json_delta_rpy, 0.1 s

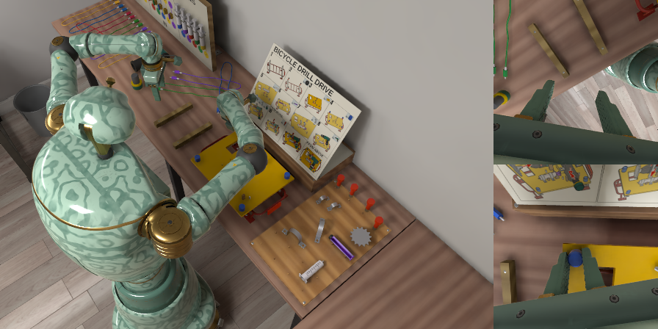R 561 44 93, 26 4 -96, 16 -99 0, 19. L 403 301 227, 0 0 -100, -78 -63 0, 60. Base. Camera -129 -698 1349, 39 40 -83, 72 -70 0

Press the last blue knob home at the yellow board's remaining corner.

{"right": {"position": {"x": 0.2, "y": 0.1, "z": 5.9}, "grip": 0.00}}
